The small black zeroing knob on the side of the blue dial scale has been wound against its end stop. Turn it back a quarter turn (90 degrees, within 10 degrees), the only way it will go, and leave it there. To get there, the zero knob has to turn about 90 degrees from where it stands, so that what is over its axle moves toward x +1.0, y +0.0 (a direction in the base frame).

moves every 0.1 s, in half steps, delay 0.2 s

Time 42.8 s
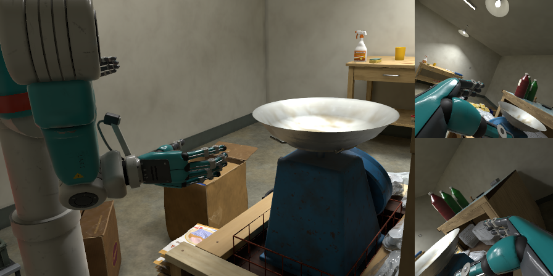C518 R496545379564496577577498436063t510492581i514569582m503570583r492570580l481569568e466504343 L439525472583503444446533422064t510508581i514431582m503430583r492430580l481431568e360510454

hold
R505498506499494498500 L499500498
R513496516493486495500
R521492526491478492500
R530490535488472489500
R535488541487468487500
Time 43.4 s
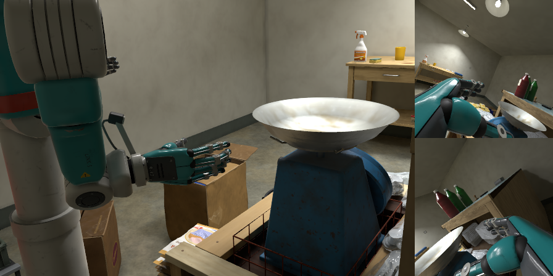C518 R498544383556497582582493443063t510492581i514569582m503570583r492570580l481569568e469503343 L439525472583503444446533422064t510508581i514431582m503430583r492430580l481431568e360510454

R536488545486468488500
R535488546486468488500
R535488546484466487500
R536486548486466486500
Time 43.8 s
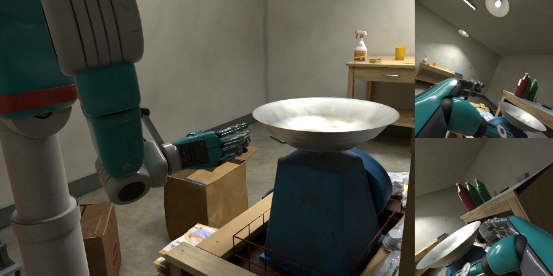C518 R506542392536502593592482465063t510492581i514569582m503570583r492570580l481569568e477501345 L439525472583503444446533422064t510508581i514431582m503430583r492430580l481431568e360510454

R536486551484468487500
R534486552484468487500
R535486554483468485500
R535486556483470485500
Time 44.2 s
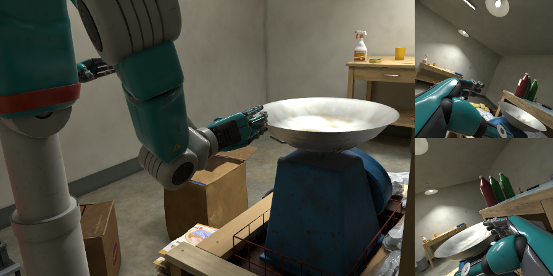C518 R513539403514510599595470490063t510492581i514569582m503570583r492570580l481569568e484498348 L439525472583503444446533422064t510508581i514431582m503430583r492430580l481431568e360510454

R535486559480470485500
R533484563479472484500
R534482568479474484500
R532482575478476482500
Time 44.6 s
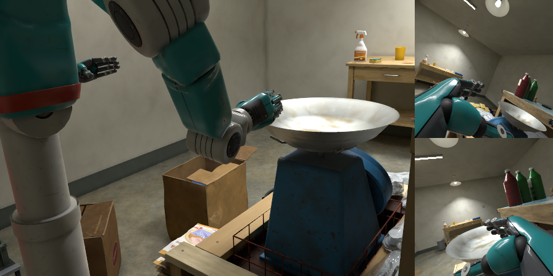C518 R520537416494523597590460515063t510492581i514569582m503570583r492570580l481569568e490497353 L439525472583503444446532422064t510508581i514431582m503430583r492430580l481431568e360510454

R528484580477478480500
R524484584474482480500
R521484586472488479500
R517484584470494475500
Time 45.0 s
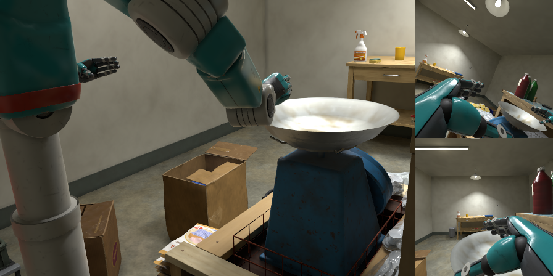C518 R526534432483541590581453536063t510492581i514569582m503570583r492570580l481569568e495499360 L439525472583503444446532422064t510508581i514431582m503430583r492430580l481431568e360510454

R512484582471500474500
R509484578471502474500
R502484573470504475500
R496482562473506476500
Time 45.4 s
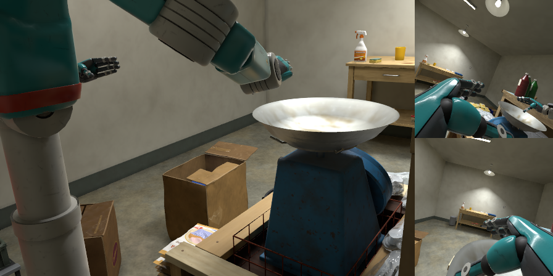C518 R530532450491561579571449548063t510492581i514569582m503570583r492570580l481569568e497504370 L439525472583503444446532422064t510508581i514431582m503430583r492430580l481431568e360510454

R495482551474512474500
R493482539476516476500
R492486532476520476500
R489488524480522475500 L499498498
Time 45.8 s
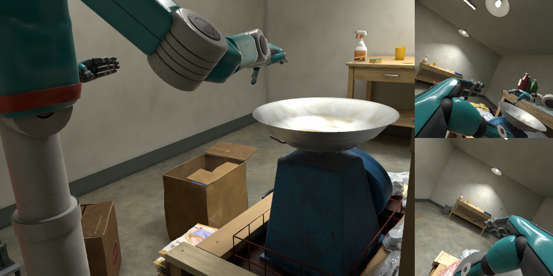C518 R530529461508575565566446553063t510492581i514569582m503570583r492570580l481569568e492513380 L439525472583503444446533422064t510508581i514431582m503430583r492430580l481431568e360510454

R485488523481522474500
R482488519481522474500
R481490515484524474500
R480492511484524474500
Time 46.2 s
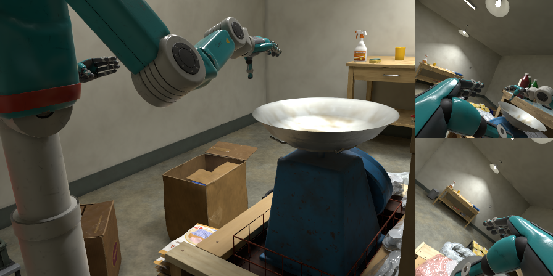C518 R528527466532580551564442551063t510492581i514569582m503570583r492570580l481569568e484520391 L439525472583503444446533422064t510508581i514431582m503430583r492430580l481431568e360510454

R481492508484524474500
R481494505486524476500e474506531
R483494504487526474500e484502525
R483494501487526472500e490498523
